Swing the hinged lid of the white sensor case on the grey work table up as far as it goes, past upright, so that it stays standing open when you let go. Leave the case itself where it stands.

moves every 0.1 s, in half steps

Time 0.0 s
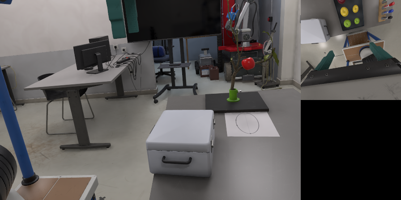C519 R490509369500600500488500401110

hold
R505506507
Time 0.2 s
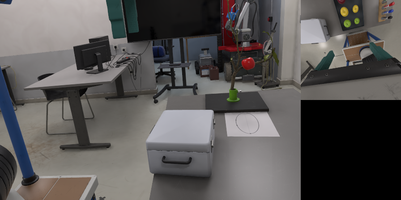C519 R490509369500600500488500401110

R514514518497498499497
R524524531492496497500
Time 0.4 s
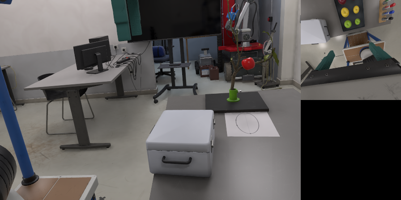C519 R492511372501600498489498401107

R534534542489494496500
R541546554487494495500
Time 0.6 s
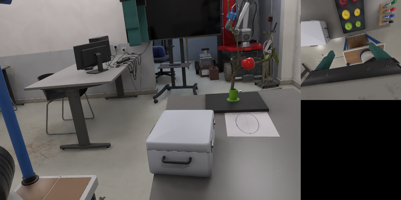C519 R496515377502600494491494401107

R548552564486492493495
R551556572485490491500
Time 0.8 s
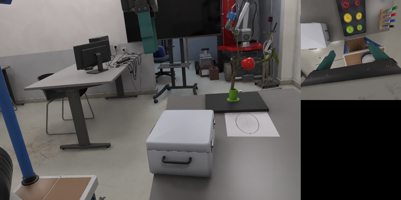C519 R501521385505599488494488401102

R550558576483490492497
R547558578483490492500
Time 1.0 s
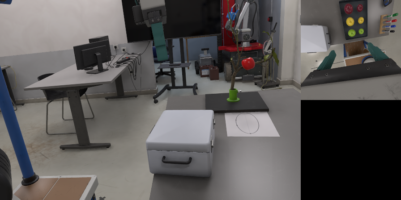C519 R507528393509598481497481402099

R545556579483490492496
R541556580483490490500
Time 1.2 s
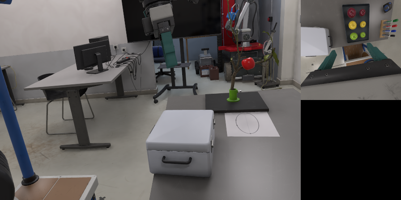C519 R512534402512596475500475403095

R538556582481490491496
R532554584481488491500
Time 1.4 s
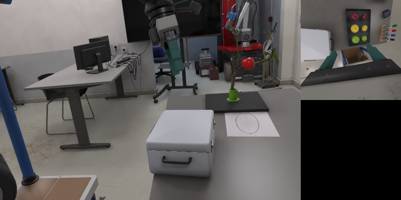C519 R516540411517593468503467406091

R528556586481488491495
R522554586481488491500
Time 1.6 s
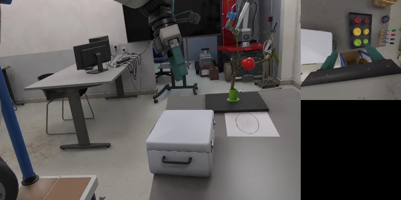C519 R519546421521590462506460409086

R517554589479488492495
R510552587478488490500
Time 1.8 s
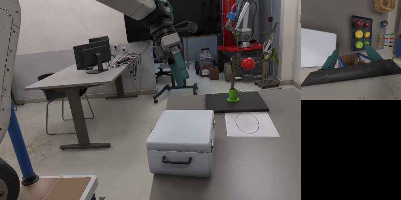C519 R520552431526586455509452413081

R502552591477486488494
R491548591477486488500
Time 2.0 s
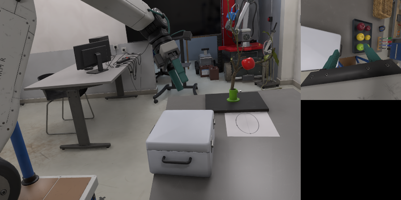C519 R520558441532580450511444418075

R482548590476486489494
R474544585476486489500
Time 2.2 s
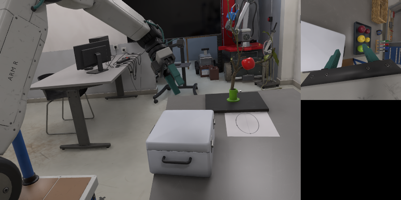C519 R518563451538573444512436424069

R465544585474486490493
R453542582474486490500
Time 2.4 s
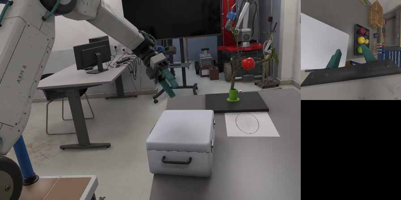C519 R513568460544566439514428432062

R444542577473484488493
R438538568473484488500
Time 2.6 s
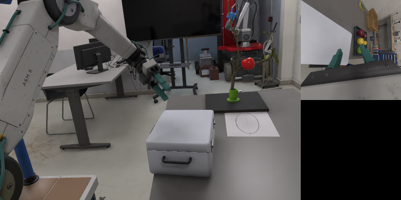C519 R507572468551557436514421441055

R431540562471484489495
R426544556471484489500
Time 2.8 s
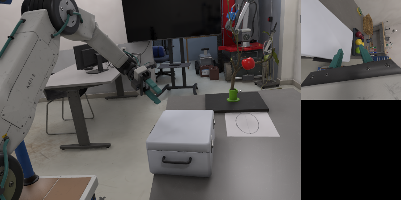C519 R499576475557547433513414451050

R425548548470484487500
R431552536470482487500
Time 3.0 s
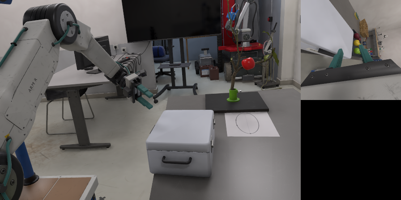C519 R490582480564536432512408462050

R436558528470482487500
R447564519468484488500
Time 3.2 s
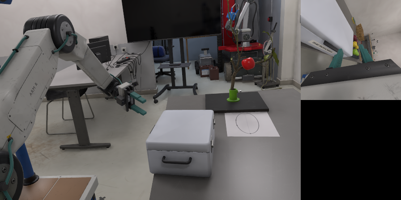C519 R484589483570525433509404473050

R457572512468484486500
R471572504470484487500
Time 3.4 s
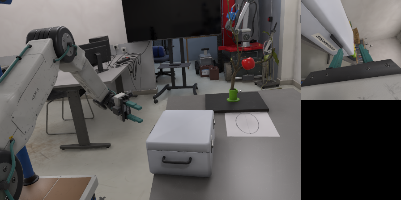C519 R479597484575513435505401486050

R484566498476486489500
R496556495482490493500
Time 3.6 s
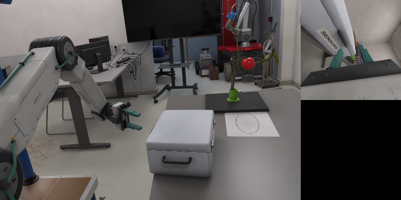C519 R478604483578505438502400495050

R500544496487492495500
R503526497492494497500
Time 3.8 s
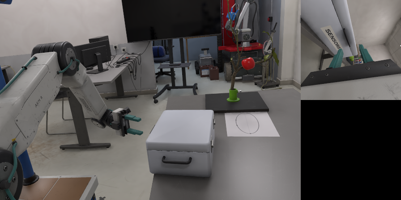C519 R478608483580500440500400499050

R501510497
hold
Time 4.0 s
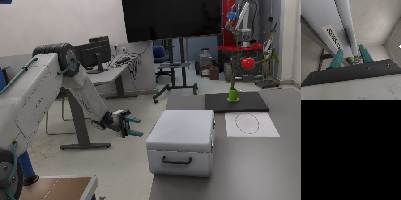C519 R479609483580500441500400500050

hold
R502500499
R512502497
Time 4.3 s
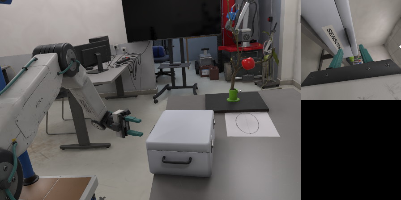C519 R479609483580500441500400500050

R525504492
R546506485
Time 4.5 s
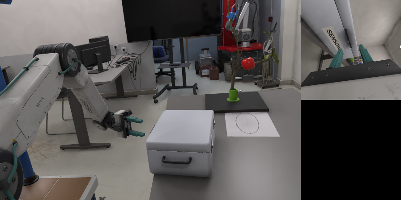C519 R481609482580500441500400500050

R559504481
R548504486
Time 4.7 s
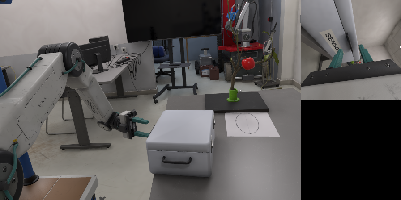C519 R488610480580500440500400500050

R527500493500500500460
R514500496500500500460
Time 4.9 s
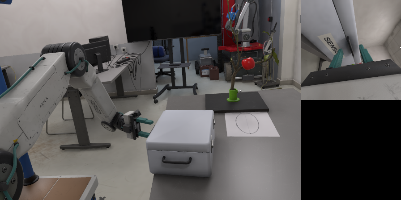C519 R491610479580500440500400500050

R507500497500500500460
R502500499
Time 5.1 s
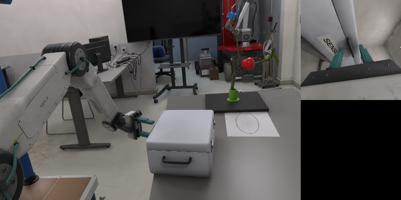C519 R492610479580500440500400500042

R500498500500500500460
R500498500500500500489
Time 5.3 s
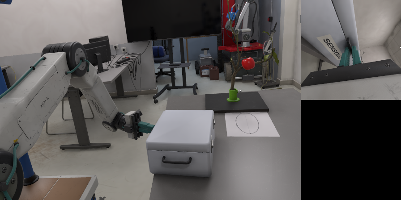C519 R492610479580500440500400500010

R500500500
hold
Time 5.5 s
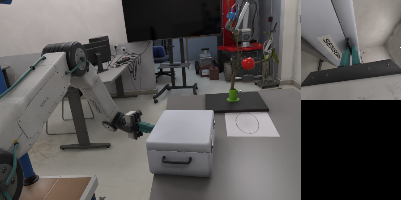C519 R492610479580500440500400500006

hold
hold
R500490500502500506500
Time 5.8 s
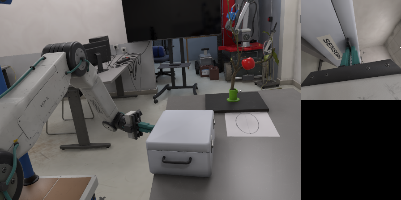C519 R492610479580500440500400500006

R502476499503500512500
R504460498506500519500
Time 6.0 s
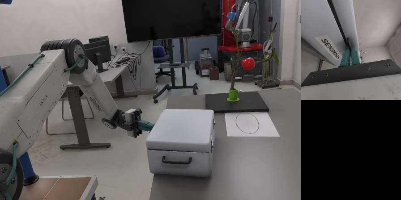C519 R492607479580504440505400499006

R506448498506500524500
R512436497508500529500
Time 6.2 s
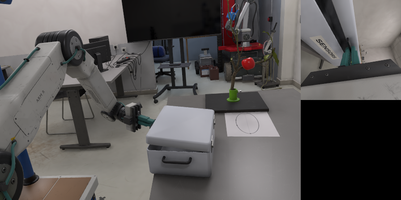C519 R493602478579513441514401496006

R517430495510500533500
R522428495511500535500
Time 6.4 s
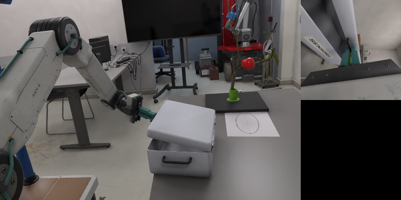C519 R495594478577525442526404493006

R525428493511500535500
R531430491511500535500
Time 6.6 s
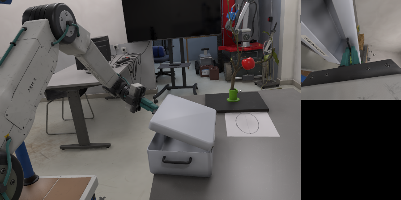C519 R497587477573538443539409489006

R535434489509500535500
R539438490510500533500
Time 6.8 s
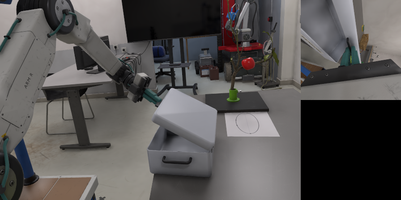C519 R501579476566550445552416486006

R543440488510500533500
R548442486508500534500
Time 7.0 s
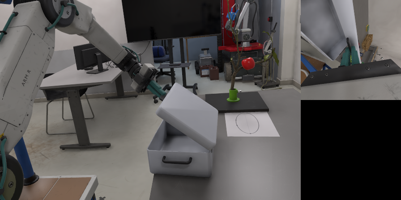C519 R506573475559560447562424483006

R553446486508500534500
R555452485508500534500
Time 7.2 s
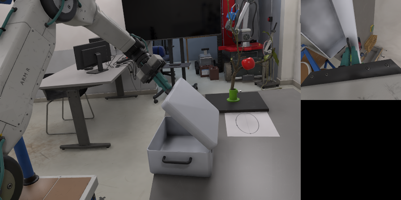C519 R512567473550570449572433480005

R558456484511500535510
R560460483511500535508
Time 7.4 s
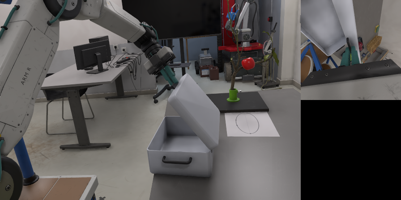C519 R518562471540578452580445477006

R564466481510500533512
R566470482508500529500
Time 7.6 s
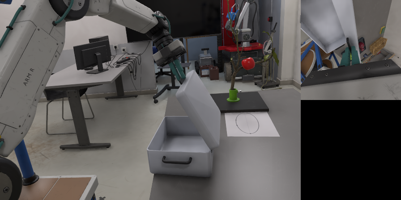C519 R525558469529584455587457476016

R568476481507500525500
R567482480505500522500
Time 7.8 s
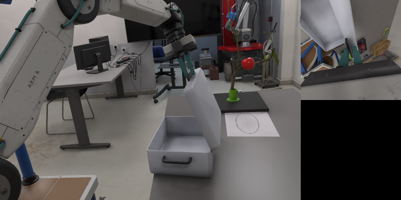C519 R532555467520588457591467475015

R569486479505500515505
R570492481505500511500
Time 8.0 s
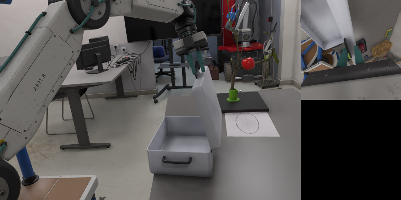C519 R540554465514590459593474474020

R570498481502500510500
R570504481501500508500
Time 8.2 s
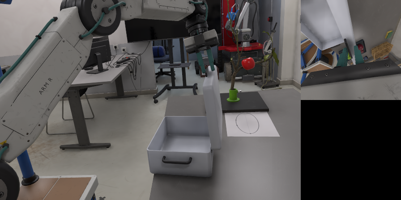C519 R548553463510591460594478474020

R570508481502500506500
R562510482502500504500
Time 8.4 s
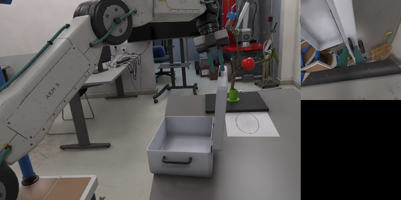C519 R556554461508592461594480473020

R552514484
R541514489
